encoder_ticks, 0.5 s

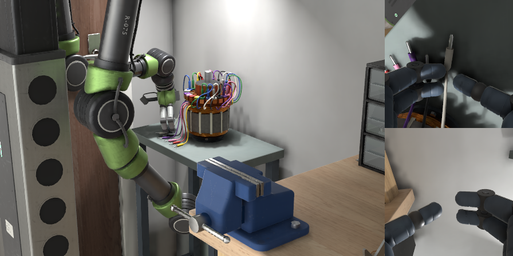R joints 4 -22 62 -141 -57 66, 391 -283 -1, 100 7 0, -7 100 1, 14, tips 0 -16 130, 12 15 131, -12 15 131. L joints 9 -4 95 -11 -68 -136, 457 266 5, -8 -29 -95, 64 72 -27, 8, tips 0 13 130, 12 -12 131, -12 -12 131. Torso joints 665. Base. Camera -619 -1354 672, 55 77 -32, 81 -59 -1
2098,1795,2755,444,1402,2804,14,0,-16,130,12,15,131,-12,15,131,2155,2003,3125,1919,1271,506,8,0,13,130,12,-12,131,-12,-12,131,665,0,0,2048

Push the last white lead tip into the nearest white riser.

2098,1794,2755,444,1402,2803,14,0,-16,130,12,15,131,-12,15,131,2109,2022,3104,1840,1249,518,9,0,14,130,12,-12,131,-12,-12,131,665,0,0,2048
